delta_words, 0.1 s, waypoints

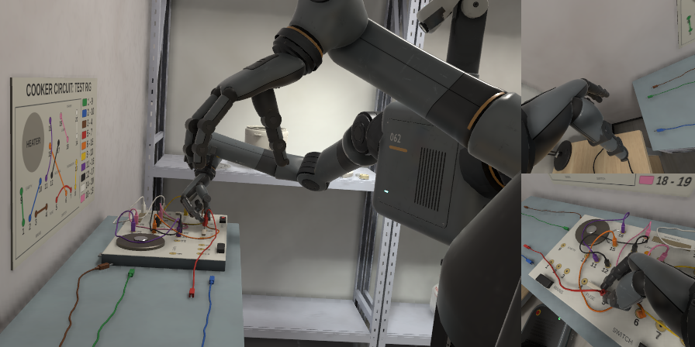R -135 399 1482, 48 73 -49, -88 40 -27, 0, tips 11 36 123, 24 54 125, 6 45 63, -14 43 56. L -20 96 665, 0 100 0, 93 0 36, 96, tips 17 13 122, 29 -106 123, 6 -107 125, -18 -107 121. Base. Camera 468, 1 17 99, 100 -8 0

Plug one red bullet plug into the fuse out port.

R down 4t504511497i499489495r500499500 L right 0 B500500500
